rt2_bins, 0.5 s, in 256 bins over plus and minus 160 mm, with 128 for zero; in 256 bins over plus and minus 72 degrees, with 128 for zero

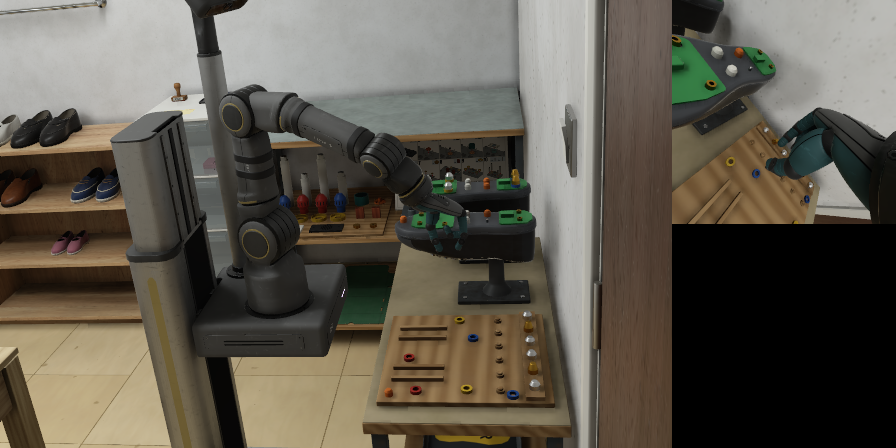R 434 -112 181, 0 0 -100, 99 14 0, 12, tips 13 22 105, 13 56 105, 5 37 62. Base. Camera 515 -1448 790, -20 90 -38, 98 17 -11

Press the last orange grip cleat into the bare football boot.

0 93 48 93 128 128 110 216 128 128 128 128 128 128 128 128 128 128 128 128
